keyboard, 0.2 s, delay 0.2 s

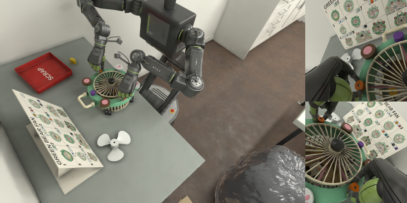R -201 830 828, 0 100 1, -28 1 -96, 8, tips 20 30 124, 16 63 125, 6 44 68, -9 40 60, -21 39 54. L -52 827 655, -1 100 0, 39 0 92, 9, tips 12 -29 124, 16 -64 125, 7 -44 67, -10 -40 60, -21 -40 54. Base. Camera 962, 9 79 60, 99 -12 0

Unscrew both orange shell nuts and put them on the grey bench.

R> a1 w1 e17 z5 thumb 0 -1 0 L> a1 e17 z3 index -1 1 0
